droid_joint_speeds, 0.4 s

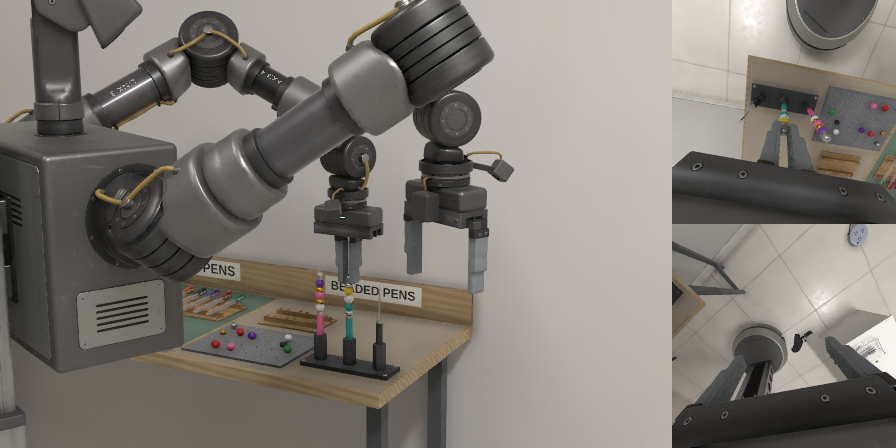R joints 143 46 -128 122 -75 31 158, 428 -347 278, 0 0 -100, 0 -100 0, 110. L joints 121 -3 -133 85 -48 35 -158, 567 50 168, 0 -1 -100, -39 92 0, 11. Torso joints 669. Camera -478 -1349 640, 58 79 -21, 81 -59 -1

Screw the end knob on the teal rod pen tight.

[0.00, 0.00, 0.00, 0.00, 0.00, 0.00, 0.00, 0.00, 0.00, 0.00, 0.00, 0.00, 0.01, 0.00, -0.01, 0.76, 0.000]
